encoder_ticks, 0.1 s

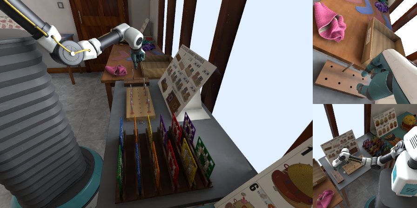R joints 27 9 79 32 -73 -37, 575 -221 128, 5 4 -100, 81 58 6, 7, tips 15 31 124, 15 62 125, 6 44 74, -10 40 66, -21 39 59. Torso joints 444. Base. Camera -79 -847 445, 68 48 -56, 59 -81 3
2351,2145,2946,2415,1220,1623,7,15,31,124,15,62,125,6,44,74,-10,40,66,-21,39,59,444,0,0,2048

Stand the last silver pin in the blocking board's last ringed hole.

2381,2080,2905,2349,1236,1627,7,15,30,124,15,62,125,6,43,74,-10,40,66,-21,39,59,444,0,0,2048
